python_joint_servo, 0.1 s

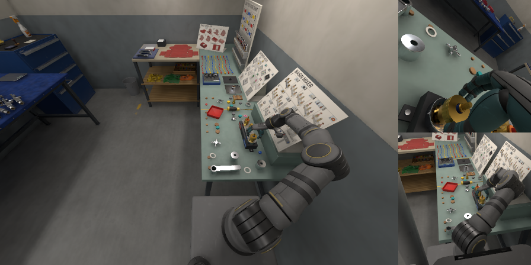R joints 61 62 50 71 -7 64 -94, 516 -171 889, 1 0 -100, 39 92 0, 44, tips 13 11 105, 20 67 105, 5 67 106. Torso joints 548. Base. Head 0 50. Camera 17 157 1516, 64 0 -77, 0 -100 0
arm.servo_j([1.072, 1.081, 0.876, 1.237, -0.117, 1.121, -1.643])
arm.gripper.move(0.044)
arm.move_thumb(0.013, 0.011, 0.105)
arm.move_index(0.020, 0.067, 0.105)
arm.move_middle(0.005, 0.067, 0.106)
torso.move(0.548)
base.move(0.000, 0.000, 0.000)
head.move(-0.001, 0.873)

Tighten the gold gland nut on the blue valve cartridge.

arm.servo_j([1.034, 1.121, 0.875, 1.155, -0.145, 1.222, -1.712])
arm.move_thumb(0.013, 0.010, 0.105)
